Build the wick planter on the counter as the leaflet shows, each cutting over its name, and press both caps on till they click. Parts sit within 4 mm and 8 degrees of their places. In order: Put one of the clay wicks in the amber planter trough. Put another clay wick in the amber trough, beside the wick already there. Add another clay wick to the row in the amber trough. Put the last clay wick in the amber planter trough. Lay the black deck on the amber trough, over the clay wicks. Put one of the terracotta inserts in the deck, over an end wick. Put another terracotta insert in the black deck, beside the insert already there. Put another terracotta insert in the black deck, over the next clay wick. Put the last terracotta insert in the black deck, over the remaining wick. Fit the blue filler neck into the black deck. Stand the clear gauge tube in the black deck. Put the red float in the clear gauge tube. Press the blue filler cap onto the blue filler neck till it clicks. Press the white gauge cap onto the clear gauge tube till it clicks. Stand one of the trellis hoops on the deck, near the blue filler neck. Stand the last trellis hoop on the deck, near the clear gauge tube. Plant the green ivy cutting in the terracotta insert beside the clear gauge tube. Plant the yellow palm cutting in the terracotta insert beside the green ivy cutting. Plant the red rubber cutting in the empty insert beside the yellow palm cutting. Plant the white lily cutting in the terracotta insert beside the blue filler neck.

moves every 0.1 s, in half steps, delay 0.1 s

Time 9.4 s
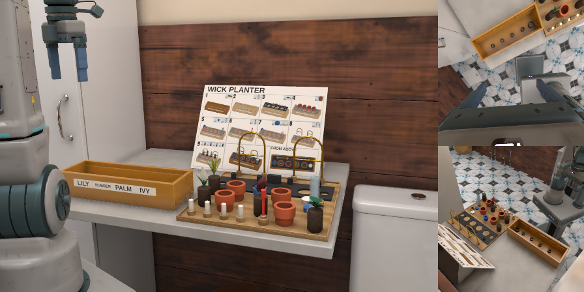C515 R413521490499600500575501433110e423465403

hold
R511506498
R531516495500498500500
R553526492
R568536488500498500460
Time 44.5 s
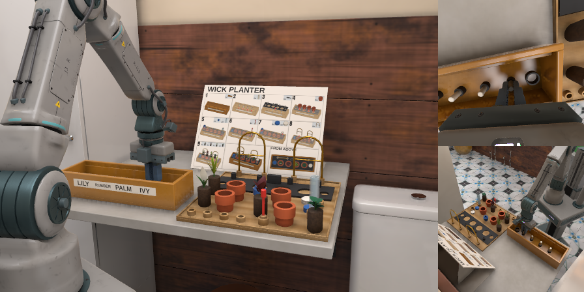C515 R456597509499600500589501454011e433480448

hold
hold
R500488500
R500470500
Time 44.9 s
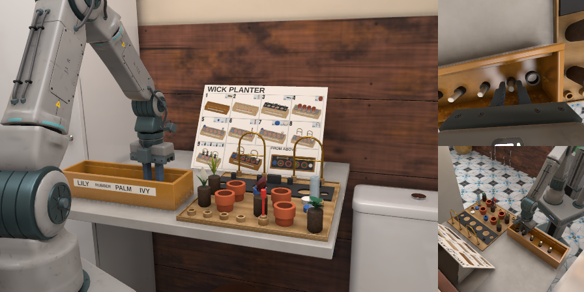C515 R456597509499600500589501454024e433479448

R506446502500504500500
R519424504500510500500
R538420508499518502504
R559434514499530502500
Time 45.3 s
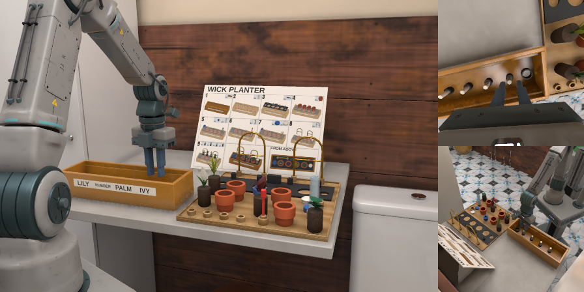C515 R460583510499600500586501448027e432476442

R573454519500536500500
R576470519500538500500
R575478516500538500500
R576484519500538500500
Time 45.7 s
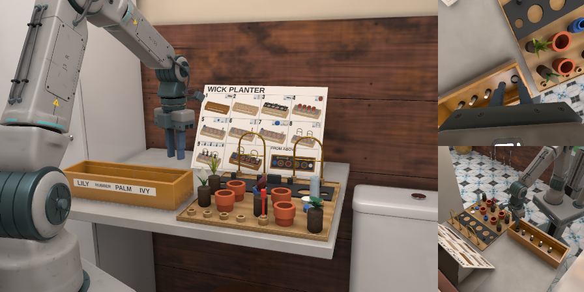C515 R475575513498600500569501427028e436478445

R576488519501538498500
R576490519501538498500
R577492517501538498500
R576496519500538500500
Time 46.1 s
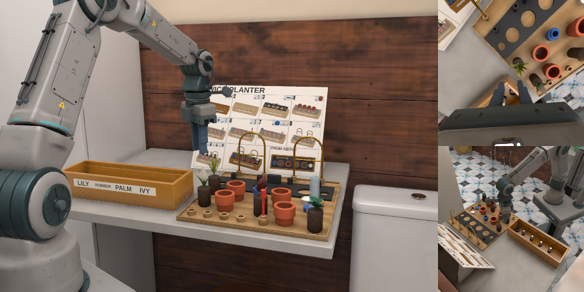C515 R491573517499600501546501411028e442483451

R574498517500538500500
R574500517500538500500
R576502519501538498500
R576504519501536498500
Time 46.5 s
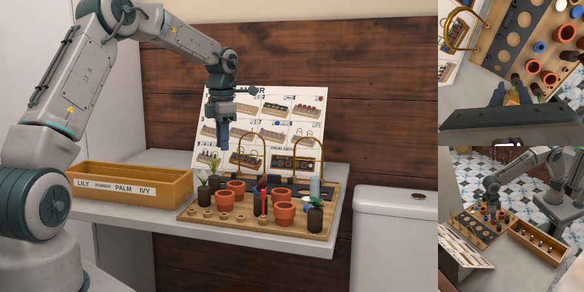C515 R507573521498600501520501402028e450491458

R574506517501536498500
R576508519501538498500
R575514520500538500500
R575520520500538500500
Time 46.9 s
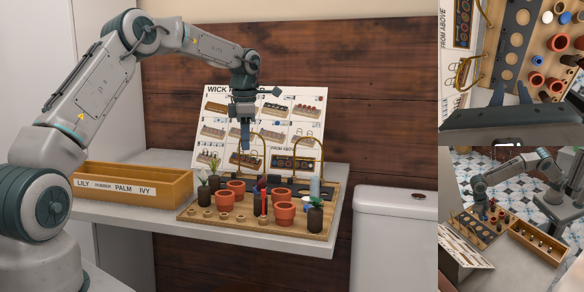C515 R522574525499600501493501400028e460502465

R574532517501536498500
R573548519501536498500
R558560515501530498500
R537566510501518498500
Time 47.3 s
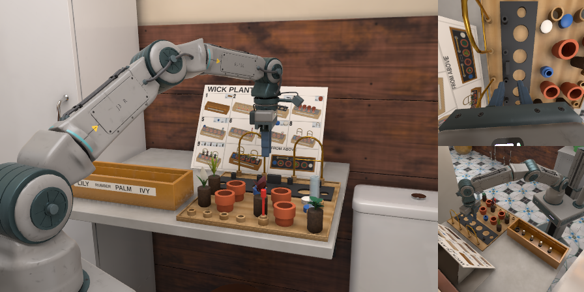C515 R537584529499600501468501405028e472519470

R515554503501508498500
R504536501
R502520501
R500508500
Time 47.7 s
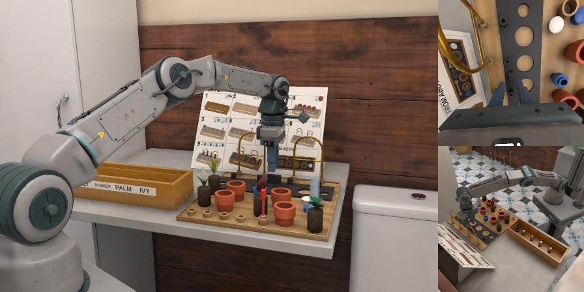C515 R539592529499600501464501407028e474523471

R500504500
hold
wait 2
R498500499
hold
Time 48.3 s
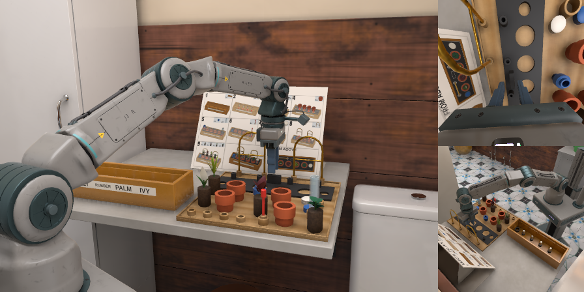C515 R539593529499600502465501406028e474523471

R500500500
hold
hold
R502516494502500501500
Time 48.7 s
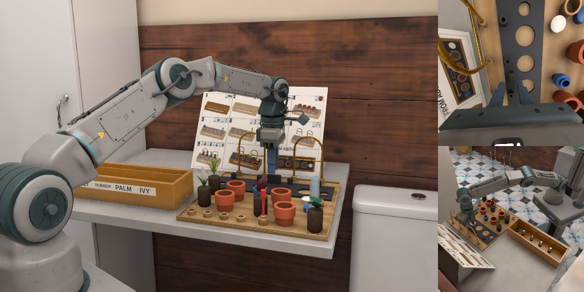C515 R539593529499600501465501406028e474523471

R503532492
R505532494
R501522498
hold
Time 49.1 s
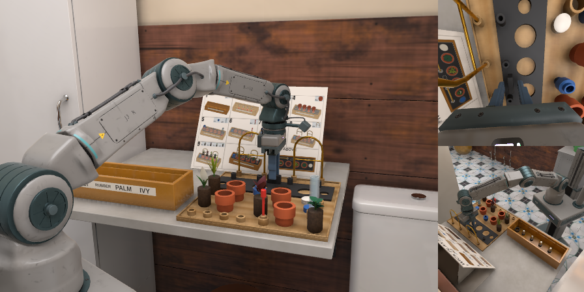C515 R540598528499600502465502406028e474524471

R500504500
hold
R500500500499500502472
hold
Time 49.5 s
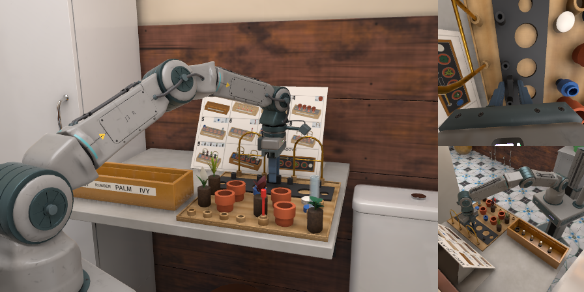C515 R540599528499600502465502406026e474525471

hold
hold
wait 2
R500480500
R500458500
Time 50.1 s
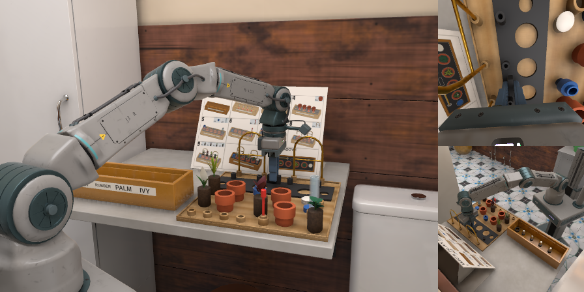C515 R540598528498600502465501406012e474525471

R497426500
R496408499
R490394500
R481392499
